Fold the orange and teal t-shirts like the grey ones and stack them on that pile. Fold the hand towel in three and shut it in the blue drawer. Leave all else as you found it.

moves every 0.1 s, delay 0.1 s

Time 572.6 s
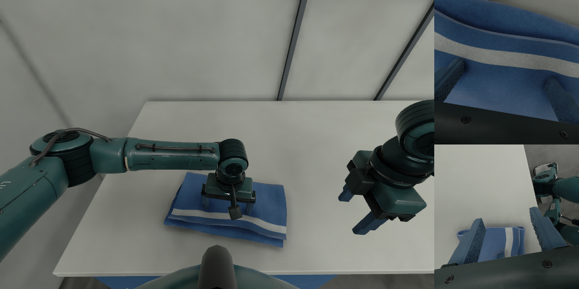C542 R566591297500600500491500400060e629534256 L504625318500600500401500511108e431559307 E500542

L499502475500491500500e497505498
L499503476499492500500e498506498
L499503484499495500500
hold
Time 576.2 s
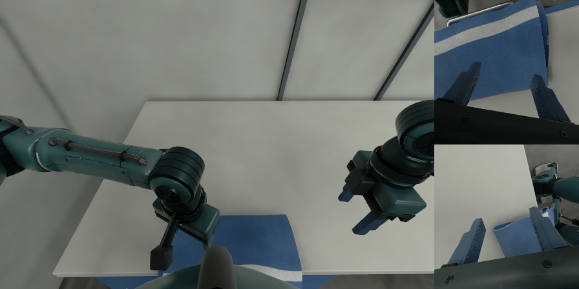C542 R566591297500600500491500400060e629534256 L482604290500600500412500548067e409548303 E500542

L478485505500514501500
L487491503500509500500
hold
L500500500
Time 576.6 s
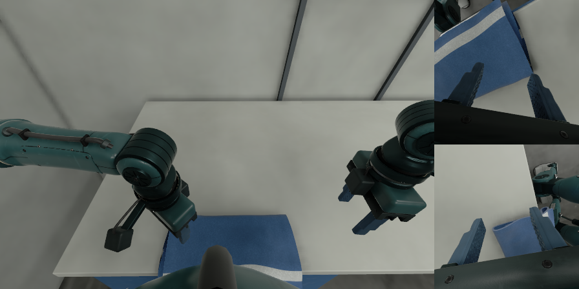C542 R566591297500600500491500400060e629534256 L474598292501600500423500564060e400544298 E500542

hold
hold
B495500500
B486499500
B476498499
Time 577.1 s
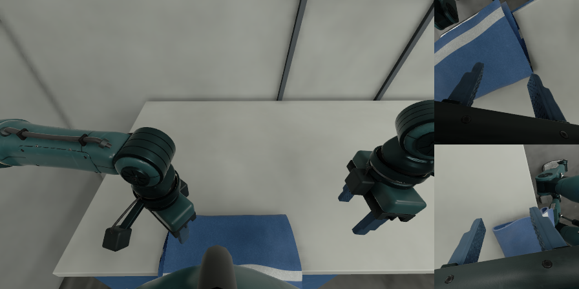C542 R566591297500600500491500400060e629534255 L474598292500600500423500564060e399544298 E500542

B466497499
B457497499
B450496499
B444496499
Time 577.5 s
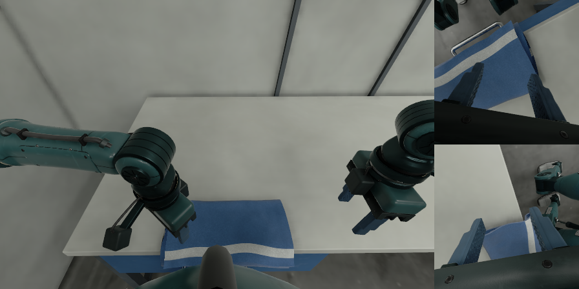C542 R566591297500600500491500400060e629534255 L474598292500600500423500564060e399544298 E500542

L500500500 B439495499
B435495498
B432495498
B431495498
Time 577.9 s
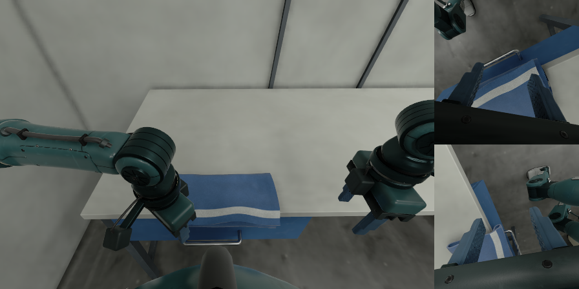C542 R566591297500600500491500400060e629534256 L474598292500600500423500564060e399544298 E500542

B431495499
B434495499
B437496499
B442496498
